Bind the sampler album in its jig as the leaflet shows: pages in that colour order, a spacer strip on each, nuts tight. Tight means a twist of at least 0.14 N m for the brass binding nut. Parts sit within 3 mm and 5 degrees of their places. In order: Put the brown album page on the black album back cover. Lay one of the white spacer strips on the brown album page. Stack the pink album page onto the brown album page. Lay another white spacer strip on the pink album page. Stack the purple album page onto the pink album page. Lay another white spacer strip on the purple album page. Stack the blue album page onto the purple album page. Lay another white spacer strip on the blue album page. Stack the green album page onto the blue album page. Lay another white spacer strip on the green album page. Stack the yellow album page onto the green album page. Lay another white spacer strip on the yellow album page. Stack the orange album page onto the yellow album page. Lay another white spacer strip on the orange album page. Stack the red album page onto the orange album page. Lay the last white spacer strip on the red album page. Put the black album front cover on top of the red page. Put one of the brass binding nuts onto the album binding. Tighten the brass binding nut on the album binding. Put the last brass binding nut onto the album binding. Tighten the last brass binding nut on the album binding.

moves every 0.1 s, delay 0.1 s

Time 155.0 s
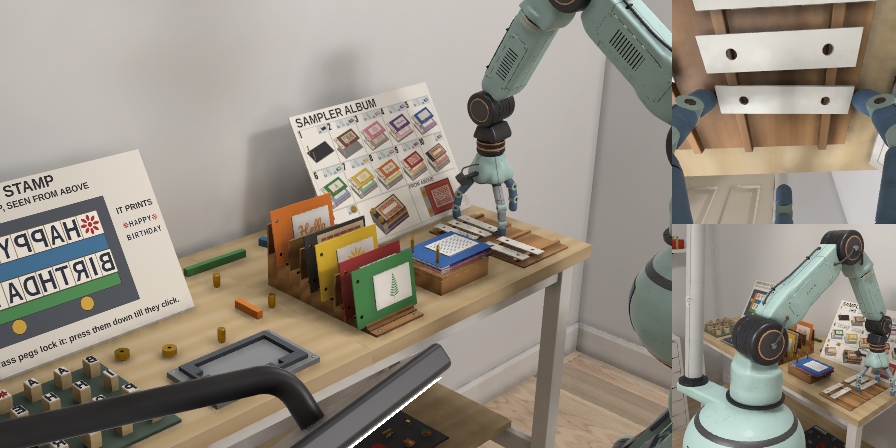C522 R581697755507600505482496598125t500429646i561535647m440535647e606565708

Rt500504500i496498500m504498500
hold
Rt500504500i500499500
Rt500502501i496497501m503498501
R500499500t500503501i495496501m504498501
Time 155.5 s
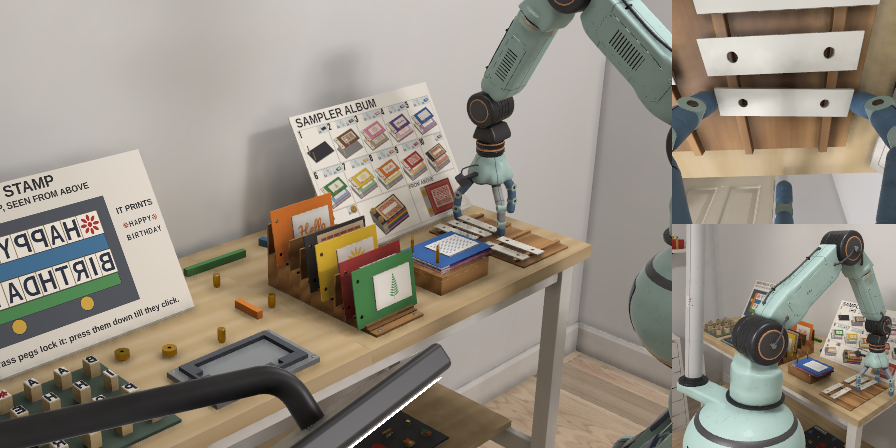C522 R581697755507600505481496598121t500431646i560535646m443533647e606565708

R500493500t500504501i494495501m505497500
R499484499
R496468496t500504501i495496501
R492457491
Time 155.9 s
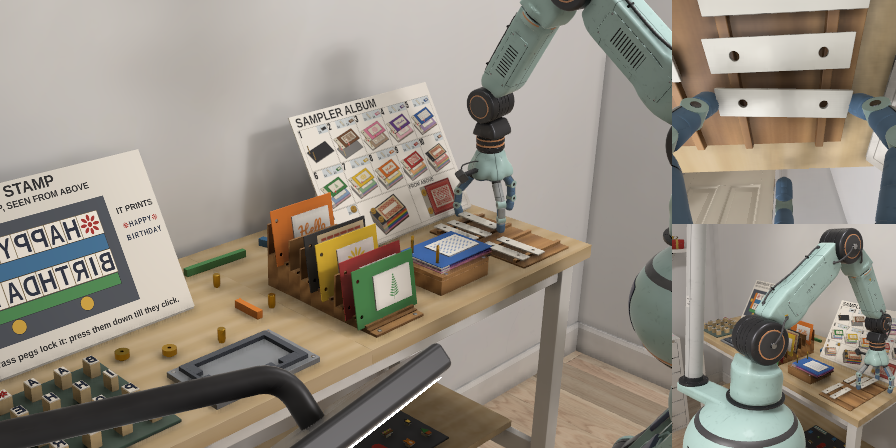C522 R580692754507600505481496598114t500432647i557534647m448530647e608560705

R487460479t500503500i497497500m499500500
R482470467500499500500t500502500i499497500m498501500
R478483459
R476493454499499500500i500497500m498501500
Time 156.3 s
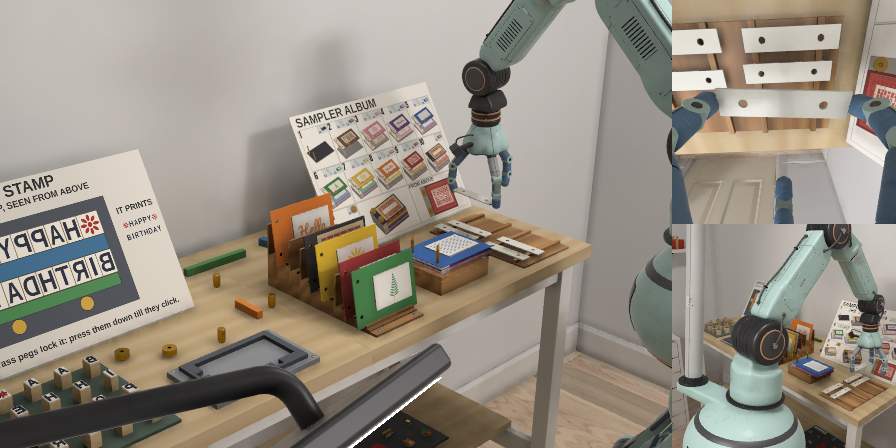C522 R573677743507600506481495598115t500432646i557535646m447530647e610550693

R476498453t500501500
R476499453499499500500
R477499453499498500500m499501500
R477499453i498498501
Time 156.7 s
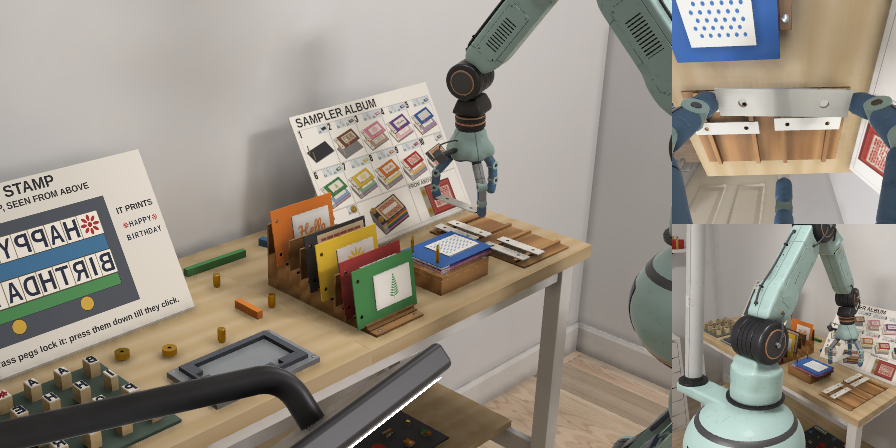C522 R563675723507600506479495598117t500431646i559534646m446531647e606548683

R476499453499499500500m499501500
R477499453i498499501
R479499457499499500500
R482499464t500503501i497497501m501499500
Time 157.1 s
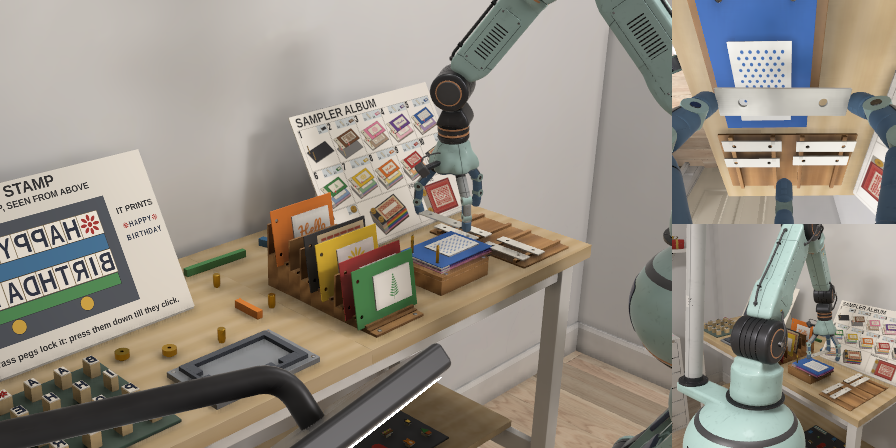C522 R552675702507600506477496597118t500431646i558534647m445532647e602547675

R488500476t500504501i495496501m503498500
R493500487t500505501
R497499495500499500500i495495500m503498500
Ri496495500m501499500
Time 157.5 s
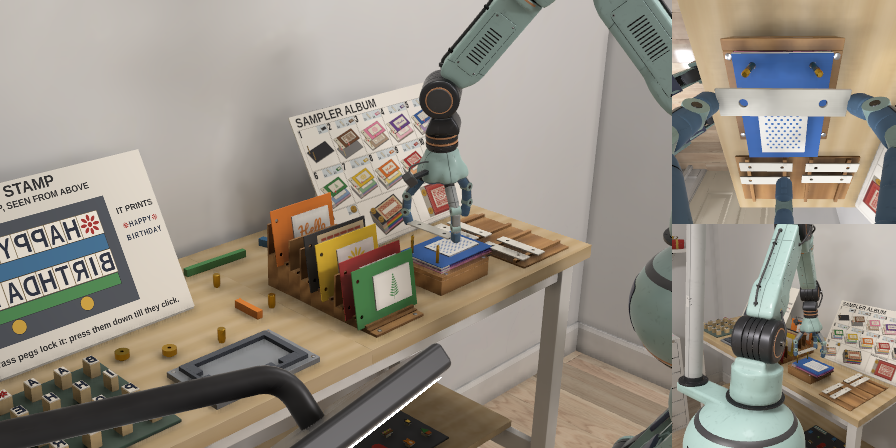C522 R548675693507600506476496597114t500432647i557534647m448530647e600548672

R500500500t500503500i498496500
Rm499501500
R500501500t500502500i499497500m498501500
R497503497
R494505494m498501500
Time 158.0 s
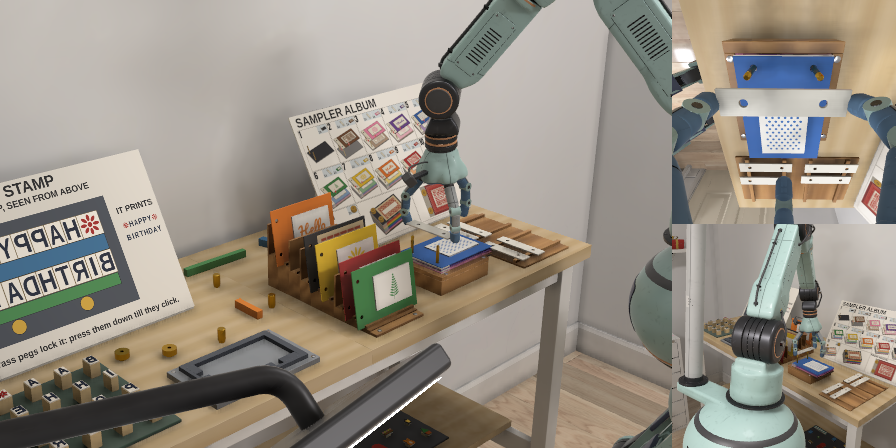C522 R548675692507600506476496597115t500432646i558534646m447530647e600548672

R493506494500499500500
R495507496
R497506498
R498504499i498498501
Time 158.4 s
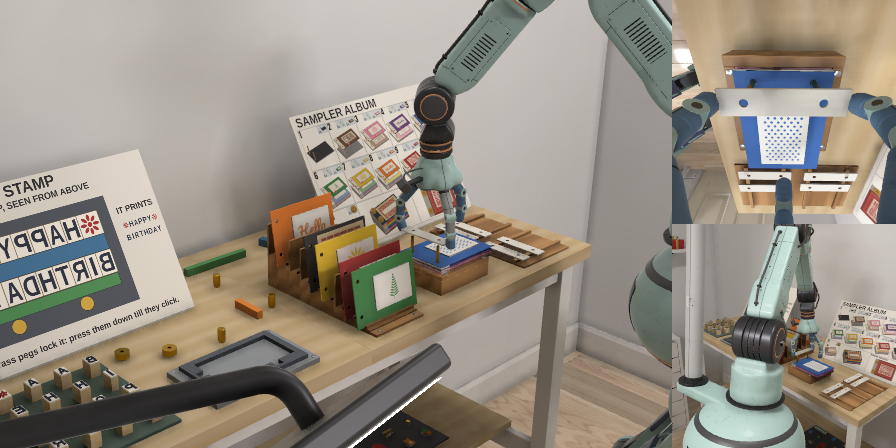C522 R545678690507600506475496597116t500432646i558534646m446531647e597550672

R500504499t500501500
R500504500
R500503500
R500501500
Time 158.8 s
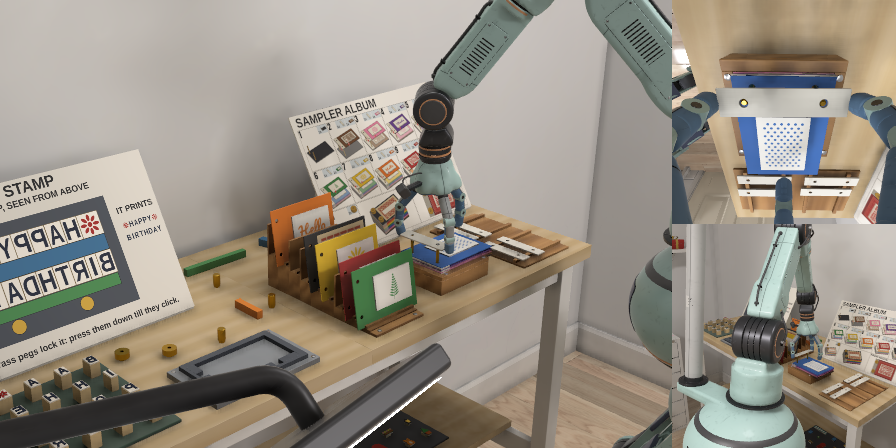C522 R545679690507600506475496597116t500431646i558535646m446531647e596551672

hold
hold
hold
hold
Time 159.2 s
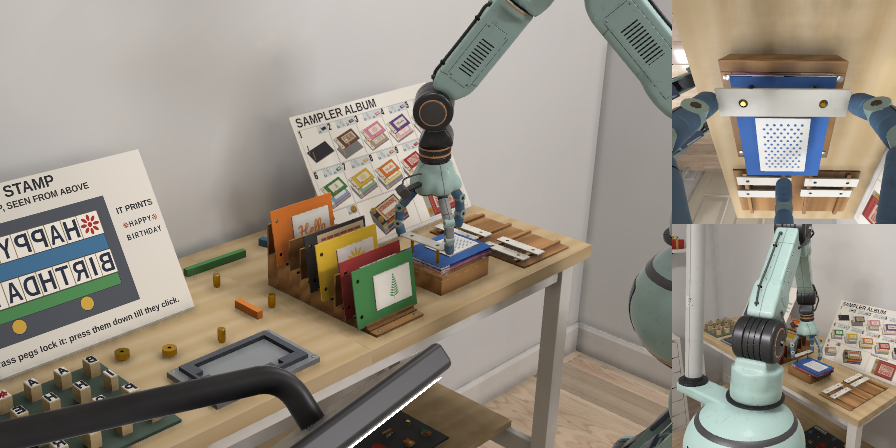C522 R545679690507600506475496597116t500431646i558535646m446531647e596551672

R500501500501500501500
R501502500
R501504499
R500507500
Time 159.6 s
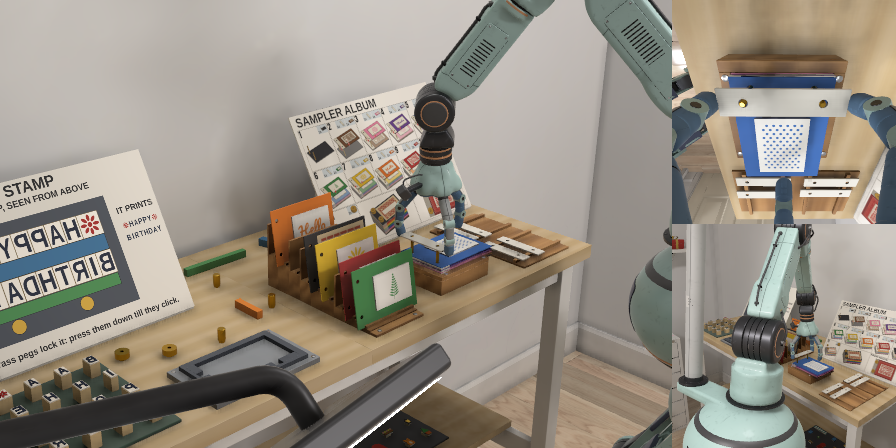C522 R545680690506600507475495597116t500431646i558534646m446531647e596551672

R500514500
R500520500i499498500
R500514500t500501500i500499500
Rt500499500i501501500m499501500
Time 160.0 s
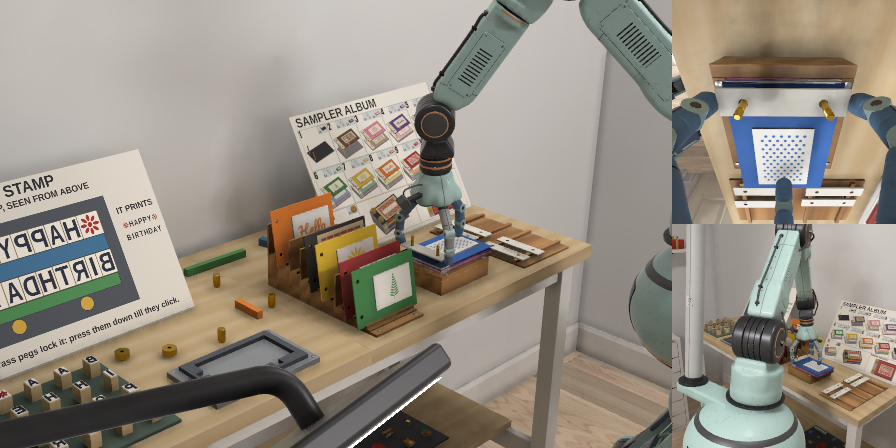C522 R545687690507600507475495597117t500431646i558535646m446531647e592555673

R500500500t500496500i503502500m497502500
Rt500494500i505503500m495503500
Ri505502500m492505500
Rt500498500
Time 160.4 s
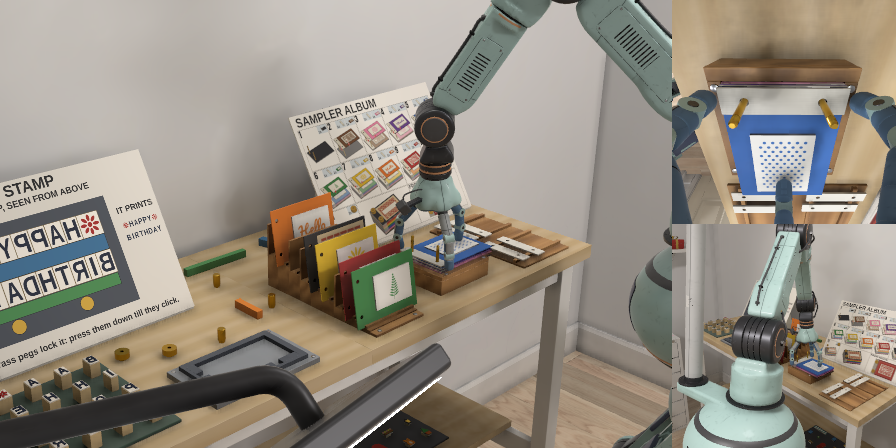C522 R545687690506600507475495597126t500426646i562537646m442533647e592555673

Rt500501500i501499500
Ri500499500
hold
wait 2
R502483501500500501500
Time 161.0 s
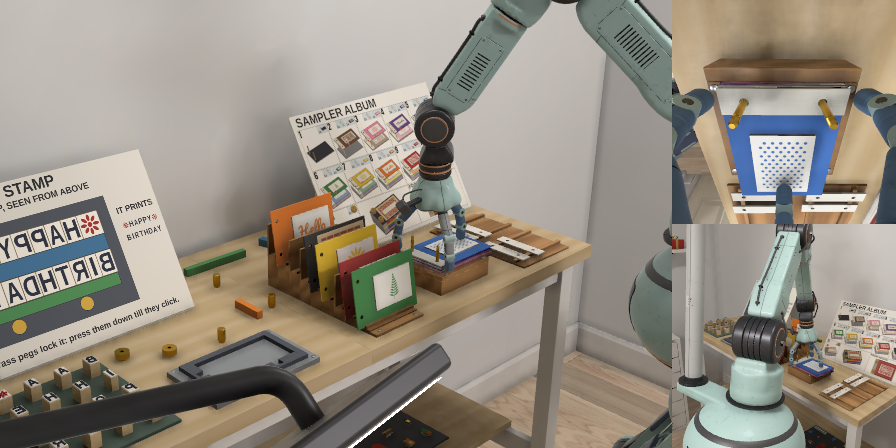C522 R545687690506600507475495597131t500426646i564537646m437537647e592555673

R502467501499499502500
R501468496495497507500
R498478492491495511500
R496487490489495513500
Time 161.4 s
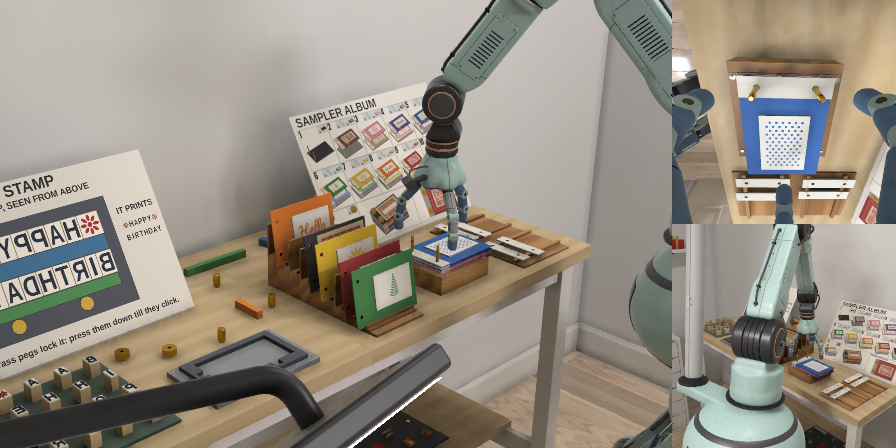C522 R545675688496600500471499596131t500426646i564537646m437537647e602546672

R495493489488495514500t500507500i494497500m504498499
R495497489488495514500t500513500i489494500m509495499
R495499489489494514500i489494500m509494499
R495500488489494514500t500507500i489494500m510494500
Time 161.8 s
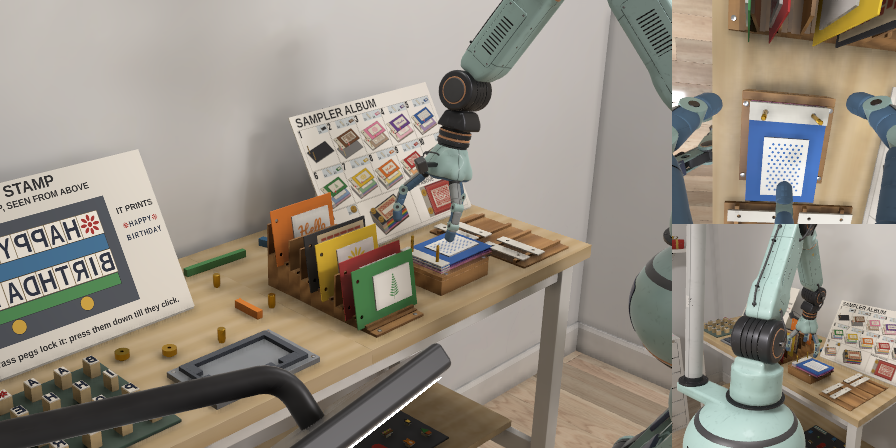C522 R542672682476595482463508593110t500438646i554532646m445532646e607544674

R495500488488495514500t500504500i489494500m511493500
R495500488488494514500t500504500i489494500m511493500
R494499489489494514500t500506500i489494500m511494500
R494499489488495514500t500508500i490494500m511494500
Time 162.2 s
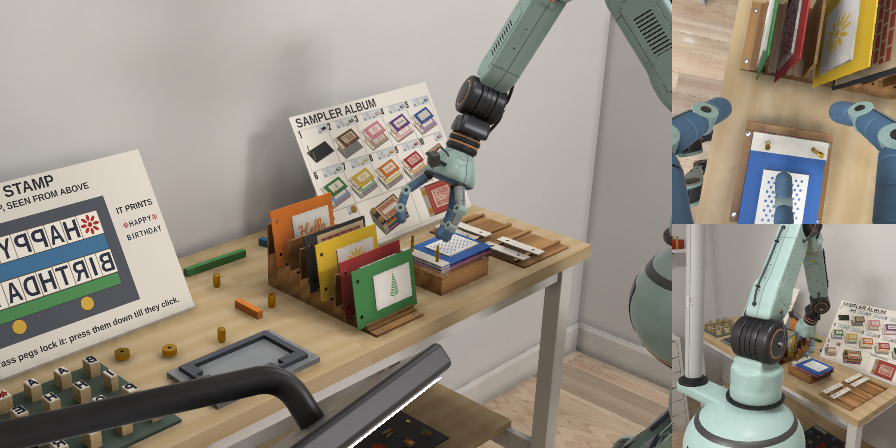C522 R539672676458582462452515586084t500444646i540524646m459524646e607545678

R494500488488495514500t500509500i490494500m511494500
R494500488489494515500t500509500i490494500m510494500
R494500488489494515500t500512500i490494500m510494500
R494500489488495514500t500512500i490494500m510494500
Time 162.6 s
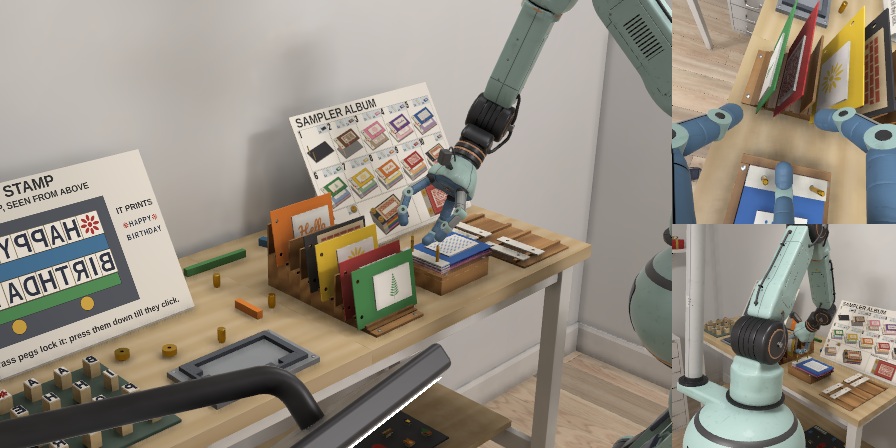C522 R536671671447566447443518580061t500455646i530518646m470517646e602551684

R494500489488495514500t500511500i490494500m510494500
R495500489490495513500t500511500i490494500m510494500
R496501491492496511500t500511500i491495500m509495500
R498500494494497507500t500511500i496497500m504498500
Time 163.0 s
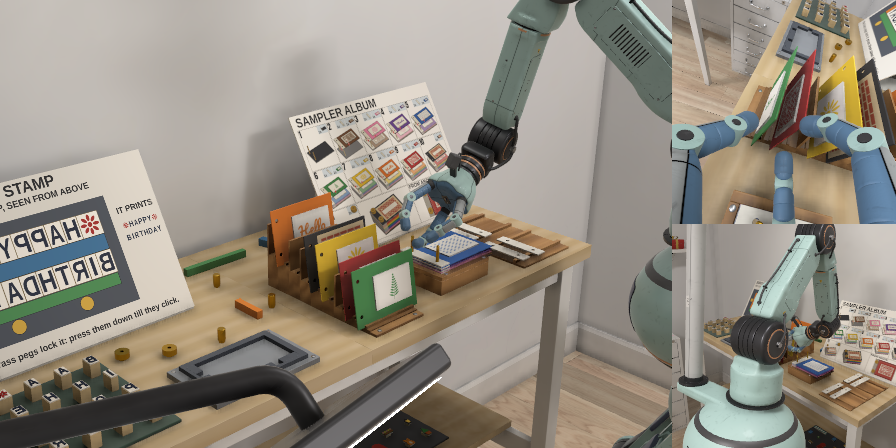C522 R534671666440546435434518573033t500470646i519511647m481511647e596559690

R499500497496498504500t500511500i497498500m504498500
Rt500501499i496497498m504498498
Rt500509496i483491492m517490492
R500500499t500502499i496498498m504498498
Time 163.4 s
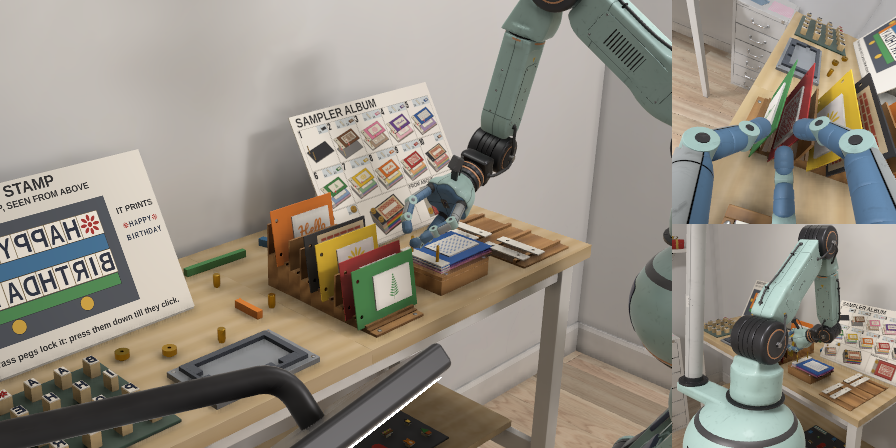C522 R533670665440542432432518571009t500481644i508505643m492505643e595561691

Rt500513496i488493493m513493493
Rt500498503i508505504m492505504
Rt500499503
R497505497t500501500i497499499m502499499
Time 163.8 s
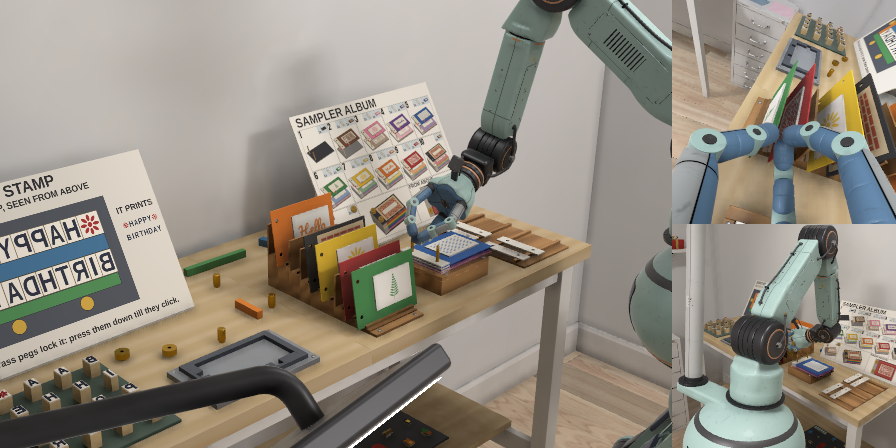C522 R533670665440542432432518571013t500483646i511507645m489507645e595561691

R493512490t500500501i504502502m496502502
R491516487
R491514489
R495509493500500501500
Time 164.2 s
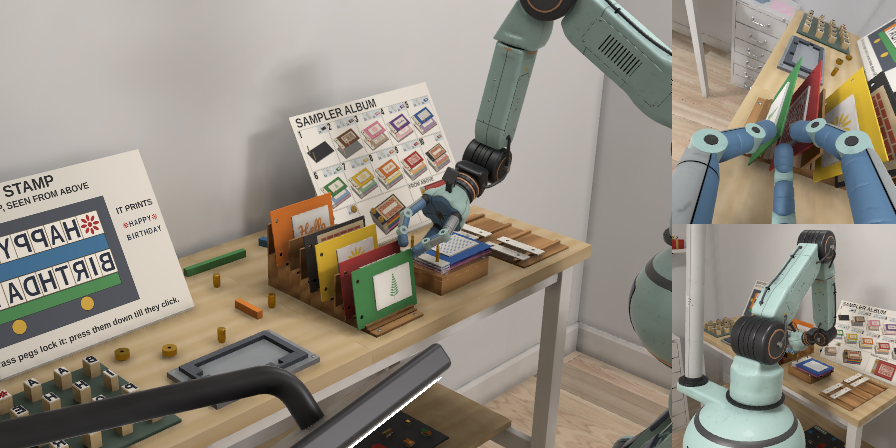C522 R529677660440542432432518571018t500483647i515508647m485508646e590566690

R498504497
R500501499
hold
Rt500505500i496498500m504498500
hold
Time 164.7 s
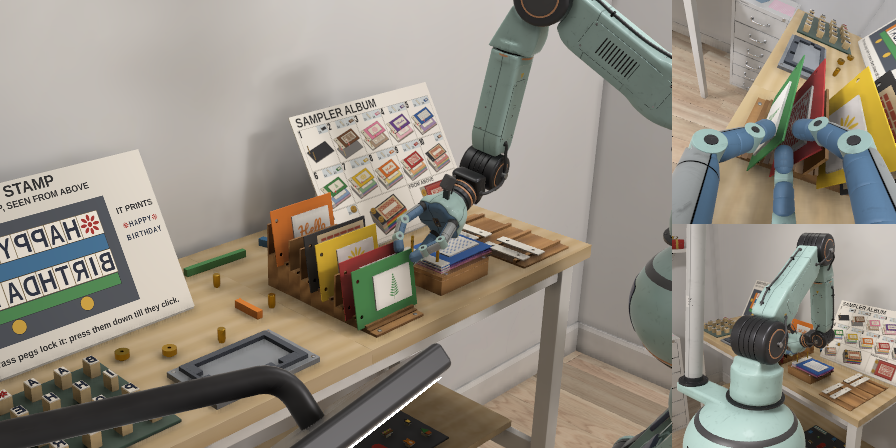C522 R529677659440541432432517571017t500484647i515508647m485508647e589567690

Rt500505500i495497500m505497500
Rt500505500i495497500m505497500
Rt500501500i495497500m505497500
Ri495497500m505497500
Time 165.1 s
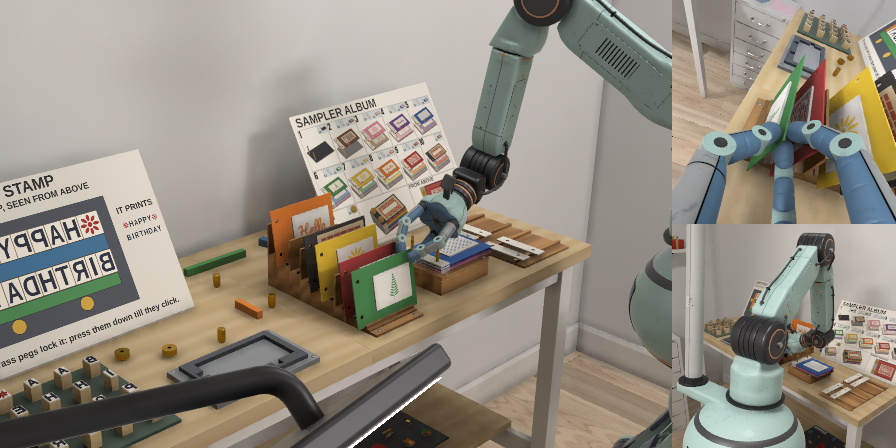C522 R529677659440541432432517571004t500488647i508505647m492505647e589567690

Ri495497499m505497499
Rt500513494i487492491m513493491
Rt500524486i475486479m525486479
Rt500530480i468482468m532482468
hold
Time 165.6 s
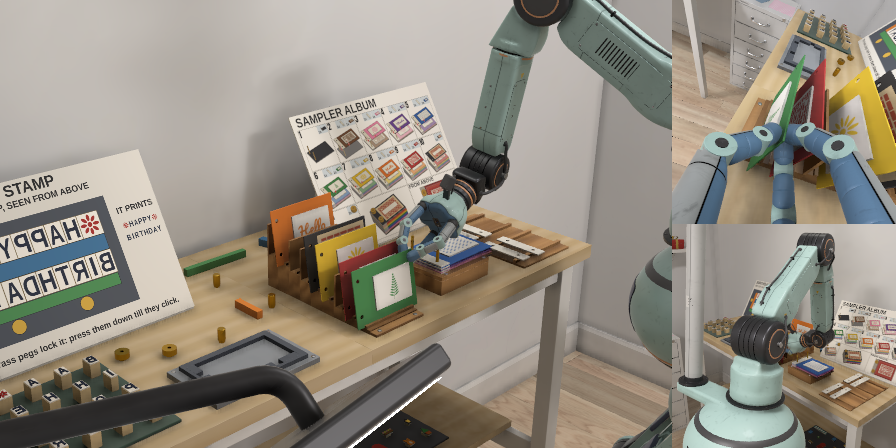C522 R529677659440541432432517571000t500491646i505503645m495503645e589567690

hold
R503490505
R506479510
R509468516
R512460521m531482470
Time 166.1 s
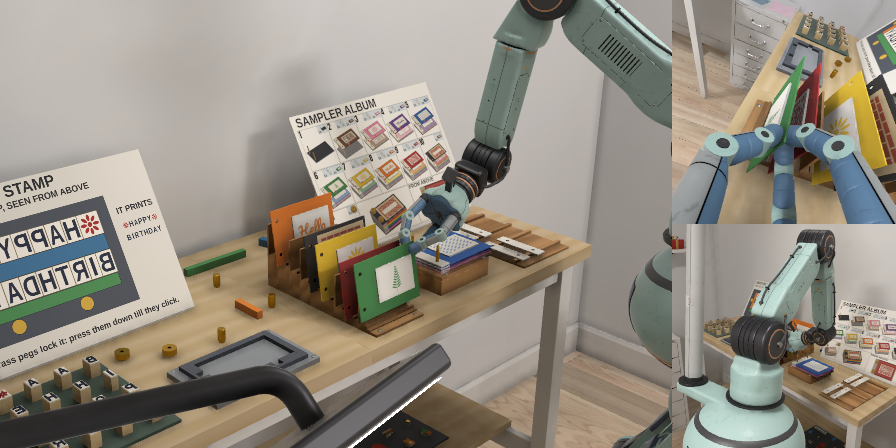C522 R532669663439542432432517571000t500491646i505503645m495503645e595560690

R518460525
R523467529
R529479532
R533490535
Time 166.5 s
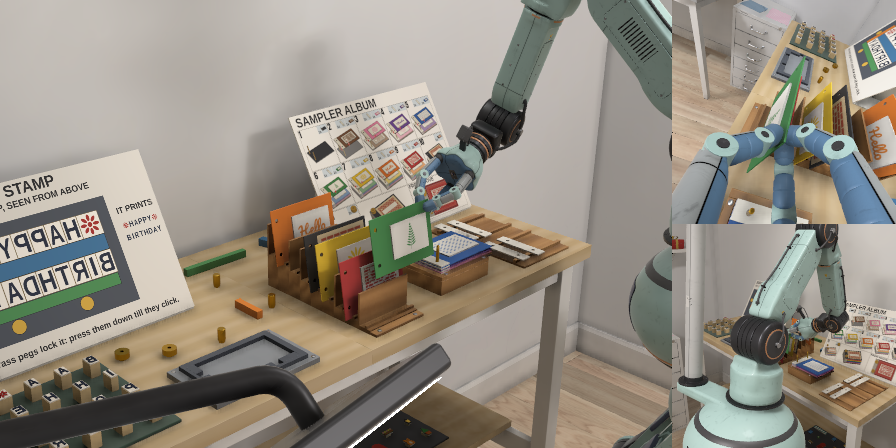C522 R540655674439542432432517572000t500491646i505503645m495503645e608550691

R535497536499500498500
R533501536497500496500
R524504530493500493500
R514506524489500489500
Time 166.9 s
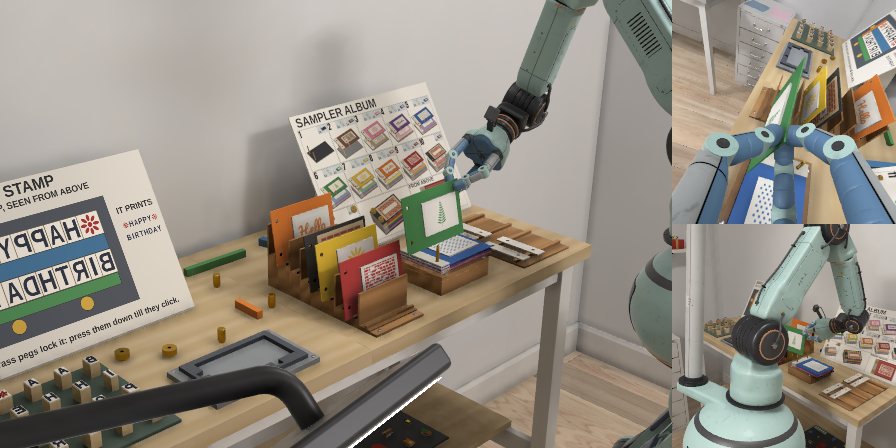C522 R555654689440542431433522571000t500491646i505503645m495503645e614551699

R507507519487500486500
R503507515488500486500
R501506513488501487500
R500506512488501487500
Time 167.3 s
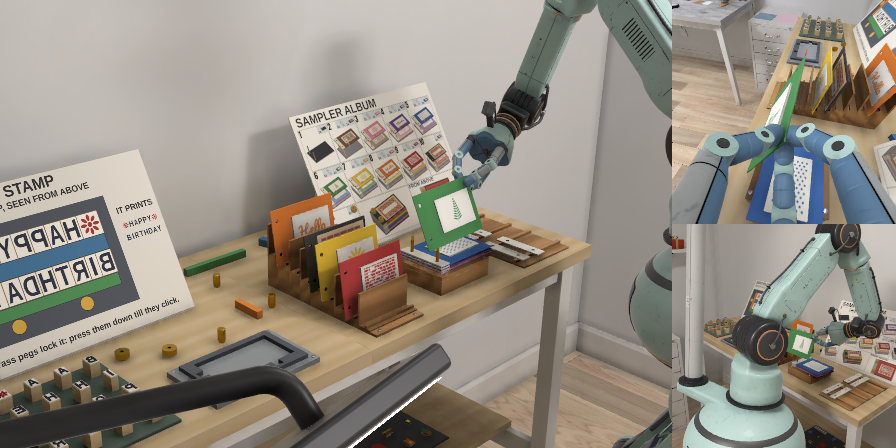C522 R558657697448540424441548565000t500491646i505503645m495503645e613558706

R499507511488501487500
R499508511488501487500
R500509511488501487500
R499509511488501488500
